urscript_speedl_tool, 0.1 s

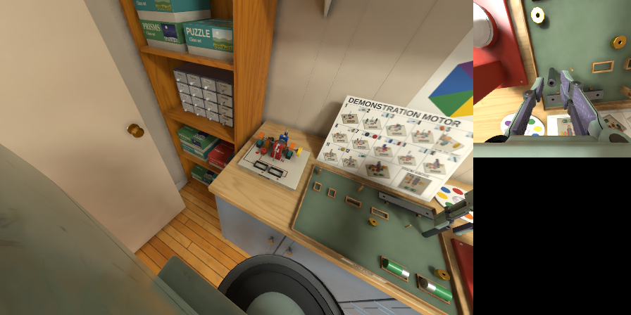R 621 464 175, 0 100 0, -78 0 63, 30. Base. Camera 561, 0 72 69, 100 0 0

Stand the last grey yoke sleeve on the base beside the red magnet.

speedl(in_tool([0.001, -0.001, 0.057, 0.00, 0.00, 0.00]), a=5)
rq_move(191)
set_base([0.000, 0.000, 0.00])
